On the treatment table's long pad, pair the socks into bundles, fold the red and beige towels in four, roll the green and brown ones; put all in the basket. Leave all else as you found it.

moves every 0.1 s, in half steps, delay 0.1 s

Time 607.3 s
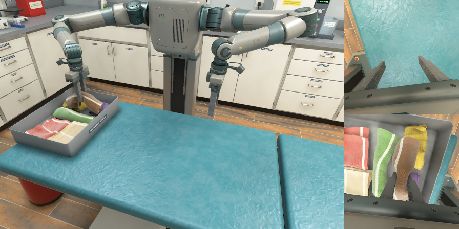C534 R381655519499600499532502595030e344574596 L548630463499600497468497405100e629540487

R495538485
R496536483
R495530485
R496520488
hold
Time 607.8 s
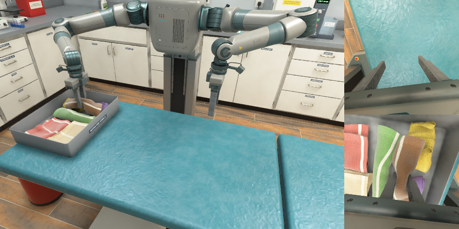C534 R380662516499600499532501595030e345578592 L548630463499600497468497405100e629540487

R499504497499500502497
R502500501500500500496
hold
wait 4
R498506499
R499516497
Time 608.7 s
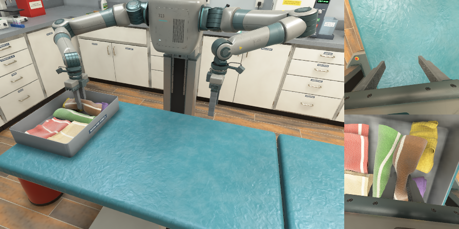C534 R380663515499600499532501595027e345578592 L548630463499600497468497405100e629540487

R499524497
R499528497
R500528500
R500526500
hold
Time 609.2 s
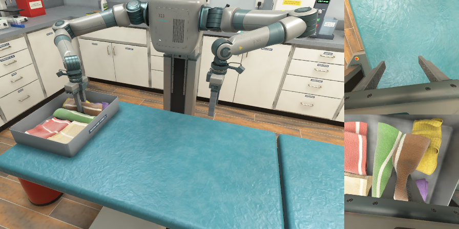C534 R379668515500600499532501595027e346580591 L548630463499600497468497405100e629540487

hold
R501502503
hold
R501500503
hold
hold
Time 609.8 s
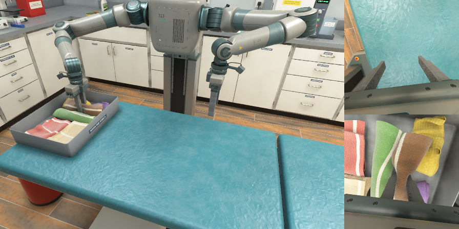C534 R379670515499600499532501595027e346581591 L548630463499600497468497405100e629540487

hold
R502498504500500500540
R505498508500500500540
R505498510500500500530
R504498512
hold
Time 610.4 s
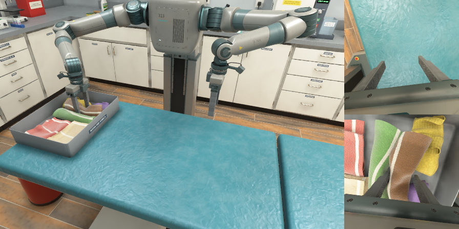C534 R380670515499600499532501595072e346581591 L548630463499600497468497405100e629540487

hold
hold
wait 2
R500486500
R500474500
R498458499
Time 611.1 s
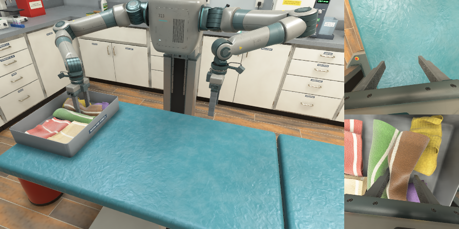C534 R380670516499600499532501595072e346581592 L548630463499600497468497405100e629540487

R500446500
R500438500
R500434500
R502434501
R503432499e494470498
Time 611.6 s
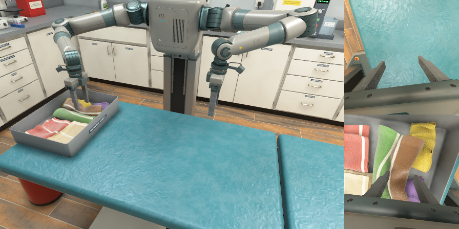C534 R380660516499600499532501595072e345577593 L548630463499600497468497405100e629540487

R504432500
R509432501
R512434500500500500500
R514436500
R514444500
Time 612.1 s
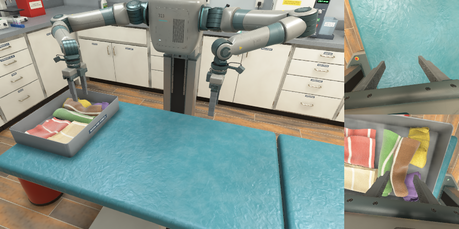C534 R381647516499600498532502595072e344572593 L548630463499600497468497405100e629540487

R512454500
R509470501
hold
hold
hold
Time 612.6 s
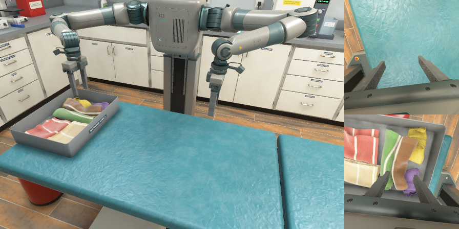C534 R383639515499600498532502595072e343569592 L548630463499600497468497405100e629540487

R501498503
hold
R499500502500500500508
R496512502
R490528501
R486548500
R481564500501500498500
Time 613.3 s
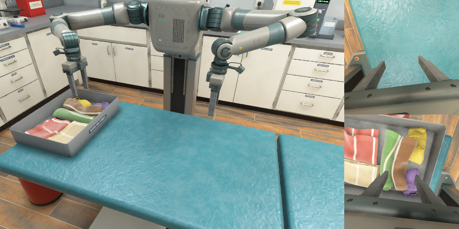C534 R382641515499600499532501595080e344571592 L548630463499600497468497405100e629540487

R486574500503500499500
R490578501
R494580501
R499580502
R499570502
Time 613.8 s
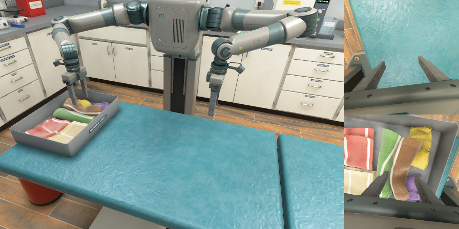C534 R379654515500600500532500595080e344575592 L548630463499600497468497405100e629540487

R501556503e505518492
R499536502
R501518503
hold
hold
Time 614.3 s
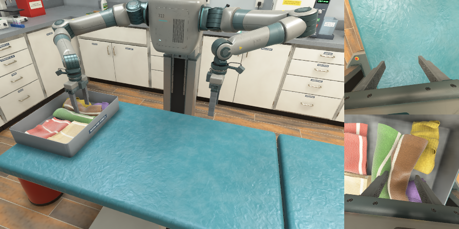C534 R379665515500600500532500595080e345579591 L548630463499600497468497405100e629540487

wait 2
R501504503
R502512501
R502518501
R502520501
R501520503
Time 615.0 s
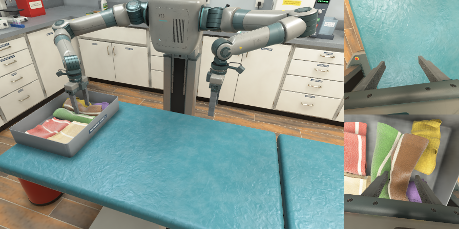C534 R379667515500600500532500595080e346580591 L548630463499600497468497405100e629540487

R501518503
hold
hold
hold
R500502500
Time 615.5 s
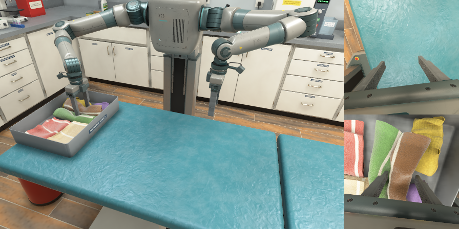C534 R379670515500600500532500595080e346581591 L548630463499600497468497405100e629540487

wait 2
R501490503
R501480503
R499480502
R499486502
hold
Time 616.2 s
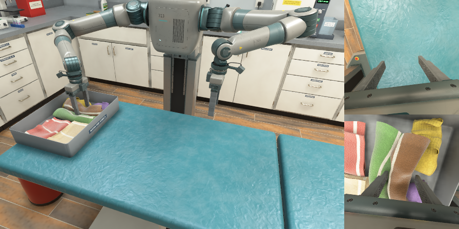C534 R379668515500600500532500595080e346580591 L548630463499600497468497405100e629540487

hold
hold
R503498507500500500497
R504500512
R504500517
R504500517500500500497
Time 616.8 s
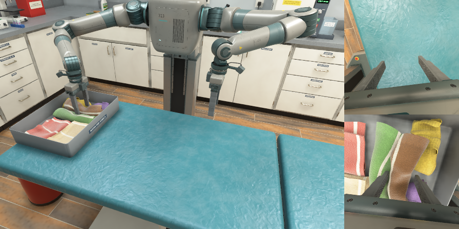C534 R379668516500600500532500595077e345580592 L548630463499600497468497405100e629540487

R503498514
R502498508500500500497
hold
R501500503500500500497
hold
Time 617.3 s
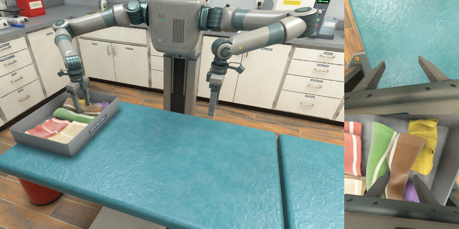C534 R380668518500600500532500595068e345580593 L548630463499600497468497405100e629540487

R502498501500500500497
R502498501
R502498501500500500497
hold
R501504503
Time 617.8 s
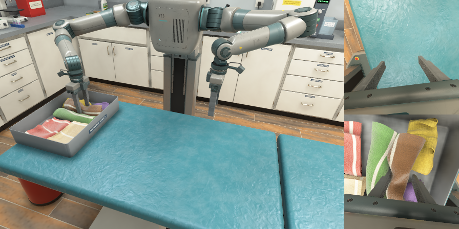C534 R380668518500600500532500595062e345580593 L548630463499600497468497405100e629540487

R501512503
R501518503
R500520500
hold
hold
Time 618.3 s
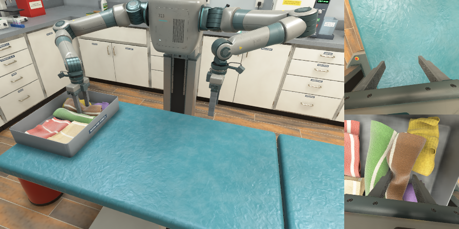C534 R380671518500600500532500595062e346581592 L548630463499600497468497405100e629540487

R501502503
hold
hold
R500494500500500500518
R498490496
R497488491
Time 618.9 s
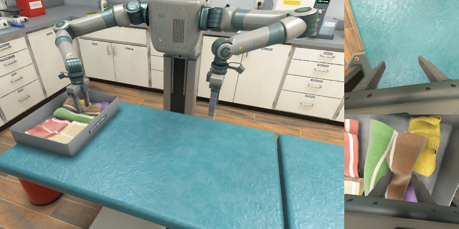C534 R380671518500600500532500595071e346581593 L548630463499600497468497405100e629540487

R495492485
hold
hold
R499498497
hold
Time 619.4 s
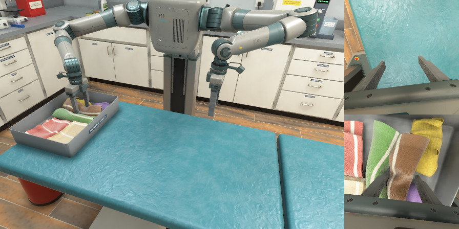C534 R379670516500600500532500595080e346581591 L548630463499600497468497405100e629540487

hold
R502498501
hold
R502504501
R502510501
R501516503
R501518503
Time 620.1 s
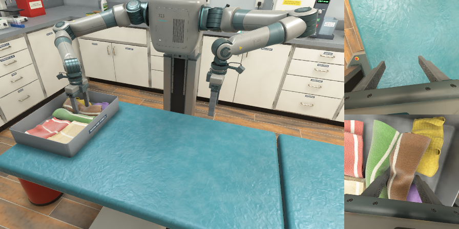C534 R379671515500600500532500595080e346581591 L548630463499600497468497405100e629540487

R501514503
hold
hold
hold
hold
R501502503500500500497
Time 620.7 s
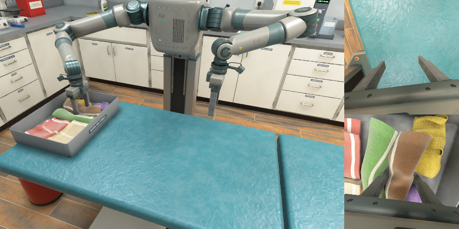C534 R379673516500600500532500595080e346582591 L548630463499600497468497405100e629540487

R501504506
R501504506500500500497
hold
R502500504500500500497
hold
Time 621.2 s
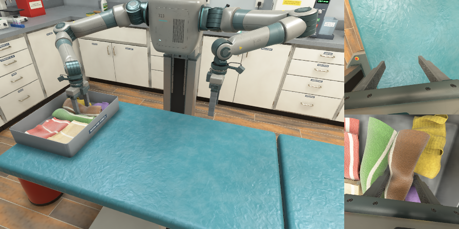C534 R379674516500600500532500595071e346583591 L548630463499600497468497405100e629540487

R502500501500500500497
hold
R502498501500500500497
R501498503
R501498503500500500497
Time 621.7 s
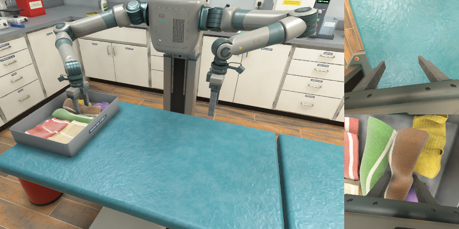C534 R379674516500600500532500595066e346583591 L548630463499600497468497405100e629540487

hold
R502498501500500500497
hold
R500498500500500500497
hold
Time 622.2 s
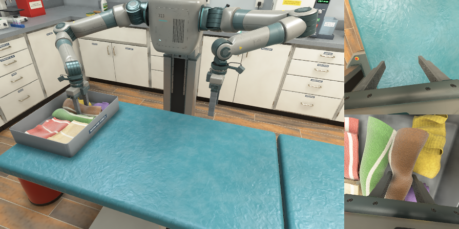C534 R379674516500600500532500595057e346583591 L548630463499600497468497405100e629540487

R499498502500500500497
hold
R501498503500500500497
hold
R502498501500500500497
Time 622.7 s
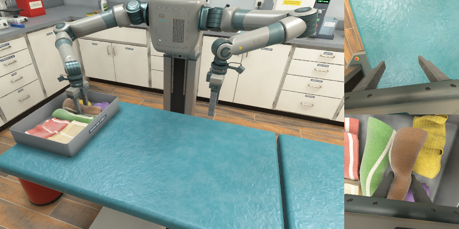C534 R379674516500600500532500595051e346583591 L548630463499600497468497405100e629540487

hold
R502498501500500500497
hold
R501490503500500500497
R502476504
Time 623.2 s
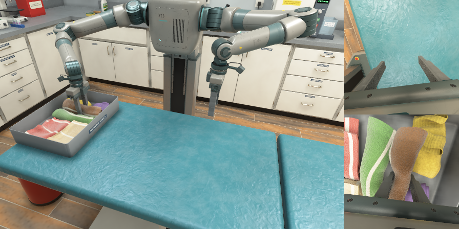C534 R379674516500600500532500595042e346583591 L548630463499600497468497405100e629540487

R501458506500500500497
R501442506
R501430503499500502497
R500426500
R501424498500500500497
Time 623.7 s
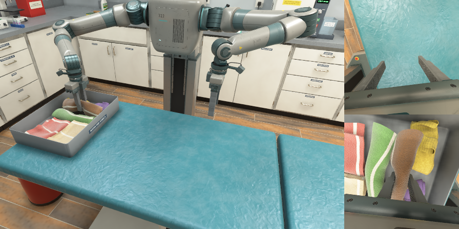C534 R379663517500600500532500595036e345579593 L548630463499600497468497405100e629540487

R502424497e494468494
R502426494500500500497
R501428491
R498430484497500501497
R496432476494500501500
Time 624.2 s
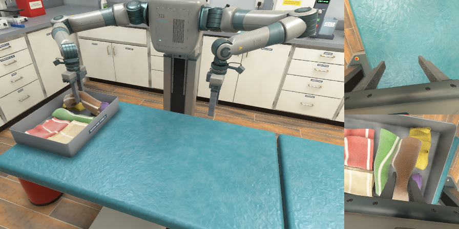C534 R379649515499600500532501595029e344573592 L548630463499600497468497405100e629540487

R494442472494500501497
R492452471
R495468478497500501500
hold
hold
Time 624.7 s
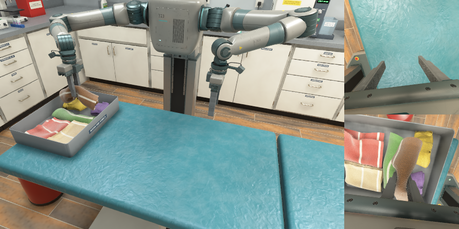C534 R378641510499600497532503595027e344570590 L548630463499600497468497405100e629540487

hold
hold
hold
hold
hold
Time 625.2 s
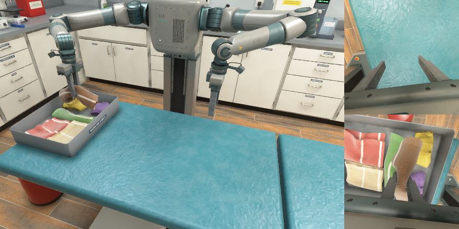C534 R378640510499600497532503595027e344570590 L548630463499600497468497405100e629540487

hold
hold
hold
hold
hold
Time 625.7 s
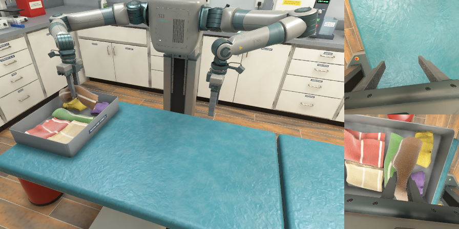C534 R378640510499600497532503595027e344570590 L548630463499600497468497405100e629540487

hold
R498498489496500502500
R494496477493500503500
R489496457488500504500
R485494445485500505500
R482496436482500505500
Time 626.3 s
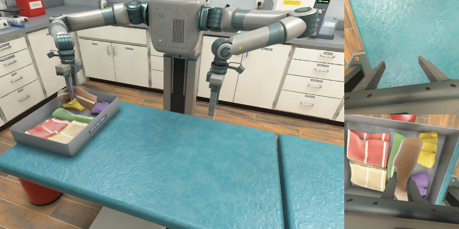C534 R376640504497600492531508595027e344571588 L548630463499600497468497405100e629540487

R481496433480500506500
R481496433480500506500
R480498432480500506500
R480504432480500506500e507504474
R478512431478500507500e508510477
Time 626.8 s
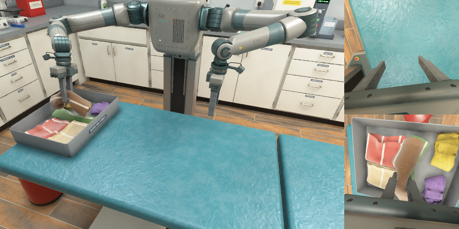C534 R372640491493598480531521593027e345572584 L548630463499600497468497405100e629540487

R480520435478500507500
R481530440478500507500
R486540452482500505500
R489546462485500505500
R493548474488500504500
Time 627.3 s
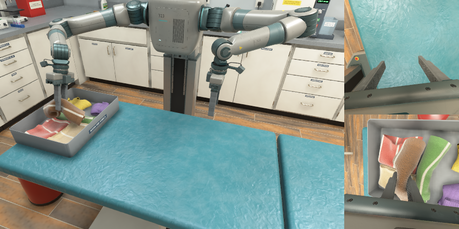C534 R368647479489594468530534589027e347576581 L548630463499600497468497405100e629540487

R495544485491500503497
R497530493494500501496
R498514499497500501500
R500504500
hold
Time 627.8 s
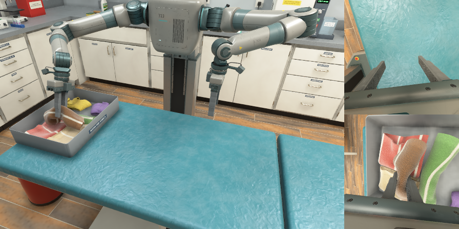C534 R368653477488593465530537588024e348579581 L548630463499600497468497405100e629540487

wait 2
R499496494
R498496489
R497496486
R499498487
R500506493
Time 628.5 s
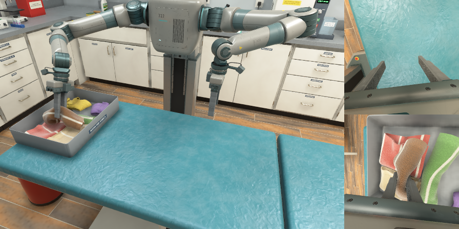C534 R367653475488593465530537588024e348580579 L548630463499600497468497405100e629540487

R499516497
R502526501
R501530503
R501530506
R502528508
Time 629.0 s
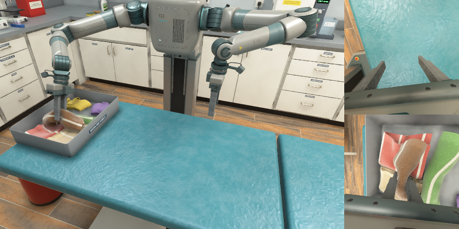C534 R367656474488593464530537588024e349581579 L548630463499600497468497405100e629540487

R502526511
R504524512
R504524512
R504524512
R502522511
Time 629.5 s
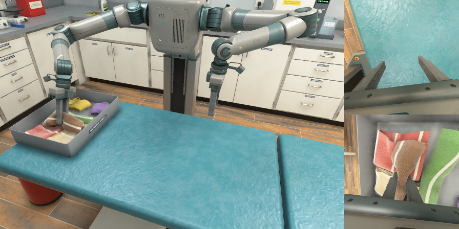C534 R368663476488593464530538588024e349584580 L548630463499600497468497405100e629540487

R503516509
R503510507
hold
hold
hold
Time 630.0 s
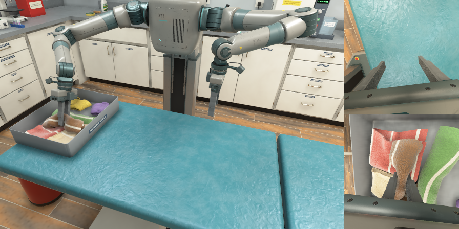C534 R368665477488593464530538588024e349585580 L548630463499600497468497405100e629540487

hold
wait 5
R499494502501500506500
R497488501504502512500
R497482501506504520500
R494480501509506527500
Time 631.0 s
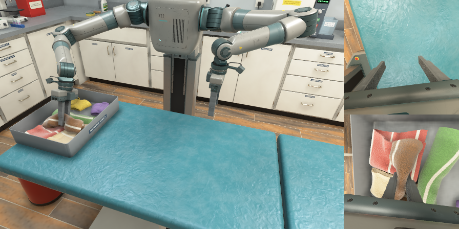C534 R368665477483593466528538588024e350585579 L548630463499600497468497405100e629540487

R493480500509506530500
R490484501510506533500
R488488504510506533500
R487492506510508533500
R484494506510508533500
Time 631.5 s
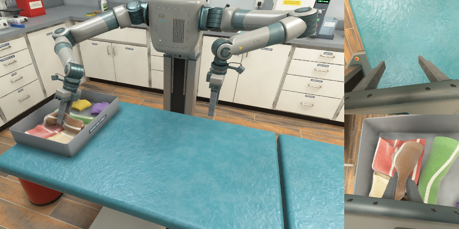C534 R366662478463589473524537590024e353586570 L548630463499600497468497405100e629540487

R484498506510506533500
R486500507508506529500
R487500506505504525500
hold
R495498504503502509500
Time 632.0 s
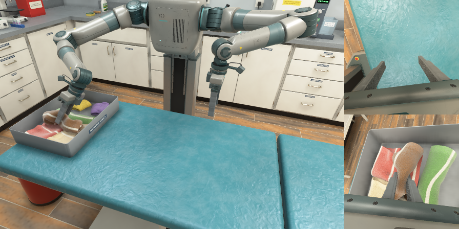C534 R363662478446582479521536591024e356588564 L549630463499600497468497405100e629540487

R498498503
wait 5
R499500502
hold
hold
hold
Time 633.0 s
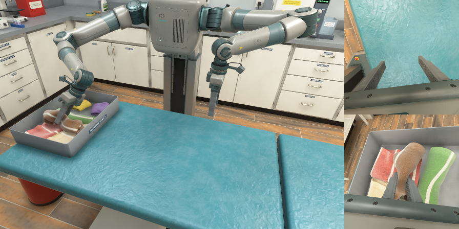C534 R363663479445581481521536591024e357588563 L548630463499600497468497405100e629540487

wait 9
R502488501499498497500
R504476500498498496500e492484505
R508458495497498493500e490476505
R512448493497498491500e489470502
R515442488496498488500
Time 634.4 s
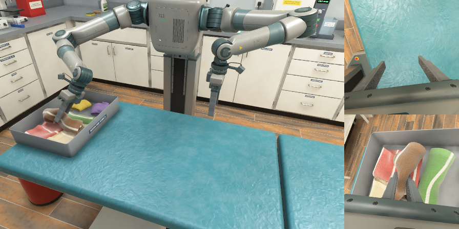C534 R364658478448583479521536591024e356585564 L548630463499600497468497405100e629540487

R517442485494498487500
R520442480493496486500
R522446476492496487500
R524448470490496486500
R523452468489496488500
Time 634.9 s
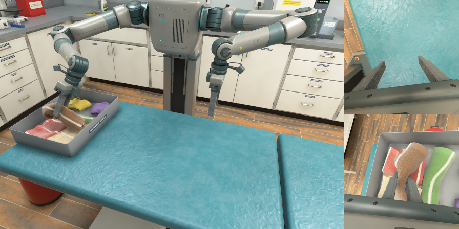C534 R367647474456586474522539589024e354580564 L548630463499600497468497405100e629540487

R521460468489496491500
R517470473490496493500
R512480482
R505490492495498497500
hold
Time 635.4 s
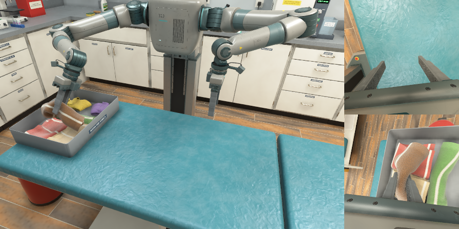C534 R371642468461586468523543588024e354579563 L548630463499600497468497405100e629540487

hold
hold
hold
hold
hold
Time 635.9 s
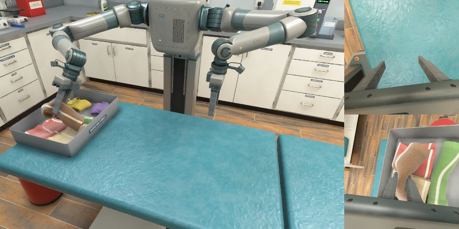C534 R370642468461586467523543587024e354579564 L548630463499600497468497405100e629540487

hold
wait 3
R503498492
R506502483
R507508478499500502500
R505518482501500503500
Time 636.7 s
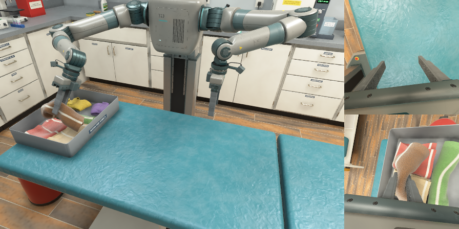C534 R371642467461586467523543587024e354579563 L548630463499600497468497405100e629540487

R497526493501500506500
R492532505502500508500
R483532515502500508500
R477532521502500511500
R473528523502500511500
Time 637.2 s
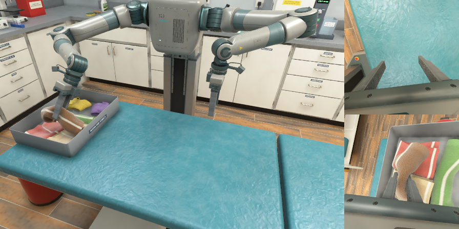C534 R370648466458585468521543588024e356582561 L548630463499600497468497405100e629540487

R473528523502500511500
R476530523502498511500
R476534523503498514500
R479534522503498514500
R480534520502498511500
